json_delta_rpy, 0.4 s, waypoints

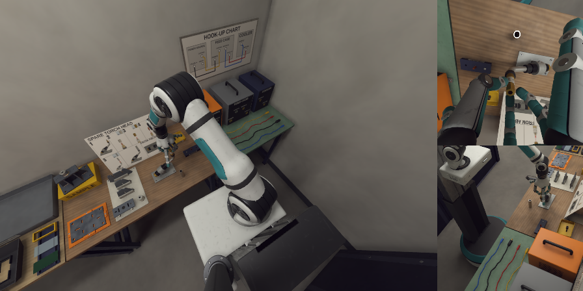R 587 180 218, 0 0 -100, 64 77 0, 23, tips 0 -19 147, 113 -37 129, 12 16 146, -12 16 147, -112 -37 129. Base. Camera 5 154 1006, 49 -27 -83, -48 -88 0

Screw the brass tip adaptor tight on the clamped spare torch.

{"arm": {"position": {"x": 0.0, "y": 0.3, "z": -0.2}, "rotation": {"roll": -0.4, "pitch": -0.1, "yaw": 43.2}, "grip": 0.14, "index": {"index_x": -0.7, "index_y": 0.3, "index_z": 0.6}, "middle": {"middle_x": 0.0, "middle_y": -0.2, "middle_z": 0.1}, "ring": {"ring_x": 0.0, "ring_y": 0.1, "ring_z": 0.0}, "little": {"little_x": -0.3, "little_y": -0.1, "little_z": -0.3}}, "base": {"forward": -0.1, "left": 0.0, "turn_left": 0.0}}
